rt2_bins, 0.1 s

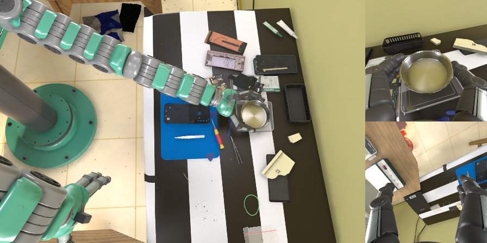R 669 -410 1028, 0 0 -100, 21 98 0, 126, tips 0 -75 146, 12 74 147, -12 74 147. L 1070 -21 745, 93 -8 -36, -12 -99 -10, 94, tips 0 58 145, 12 -50 147, -12 -55 146. Camera 874 -383 1651, -5 31 -95, 99 16 0

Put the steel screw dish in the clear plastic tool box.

0 128 128 128 128 128 128 0 128 128 128 128 128 128 128 128 128 128 128 128 128 128 128 97 128 128 128 128 128 128 128 128 128
